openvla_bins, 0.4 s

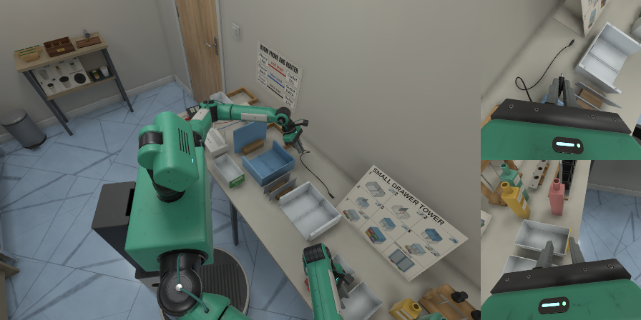R 360 490 893, 51 82 23, -59 54 -60, 32. L 308 -53 1308, 51 75 43, -54 66 -52, 10. Base. Camera 1190, -2 -63 -77

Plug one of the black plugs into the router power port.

128 128 128 128 128 128 75 77 100 145 128 110 104 0 128 128 128
